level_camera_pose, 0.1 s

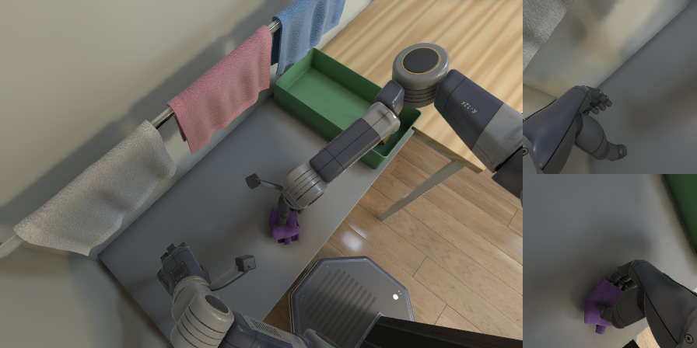R 38 743 192, -16 85 -49, 15 52 84, 30, tips 16 28 122, 21 71 124, 4 76 124, -13 73 122, -28 75 109. L -159 651 56, -1 100 0, 67 0 -74, 74, tips 15 -3 124, 21 -91 125, 4 -92 125, -13 -92 122, -28 -93 108. Camera 775, -2 92 40, 100 3 0
R509686298484585451515552584030t500500500i500500500m500500500r500500500l500500500 L460663264499600500567500426074t500500500i500500500m500500500r500500500l500500500

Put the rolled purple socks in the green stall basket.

R509686298484585451515552584022t500504500i500496500m500496500r500496500l500496500 Lt500499500i500499500r501500500
